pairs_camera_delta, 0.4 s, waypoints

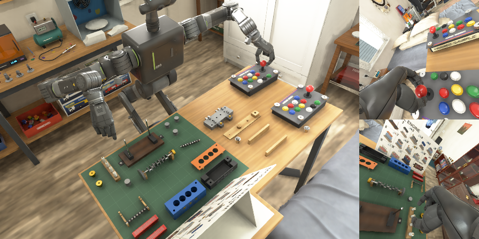R -263 54 1038, 10 71 70, 37 63 -68, 19, tips 14 23 124, 15 71 126, 6 43 74, -10 41 66, -22 39 60. L 461 -312 1439, 9 70 71, -94 -17 29, 28, tips 16 -24 124, 24 -68 125, 7 -68 125, -10 -40 59, -21 -40 54. Base. Camera 1735, -10 -70 -70

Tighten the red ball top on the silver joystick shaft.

R: position x=+0 y=+1 z=+0 rotation rx=+0.1 ry=+0.0 rz=-0.2 grip=-1 thumb thumb_x=+0 thumb_y=+1 thumb_z=+0 index index_x=+0 index_y=+0 index_z=+1 middle middle_x=+0 middle_y=+0 middle_z=+0 ring ring_x=+0 ring_y=+0 ring_z=-1 little little_x=+0 little_y=+1 little_z=-1 | L: position x=+1 y=+1 z=+0 rotation rx=+4.0 ry=+32.9 rz=+32.7 grip=-15 thumb thumb_x=+0 thumb_y=-15 thumb_z=-4 index index_x=-1 index_y=+6 index_z=-1 middle middle_x=+0 middle_y=+8 middle_z=-3 ring ring_x=+0 ring_y=-1 ring_z=-2 little little_x=+0 little_y=+0 little_z=-2 | base forward=+0 left=+0 turn_left=+0.1
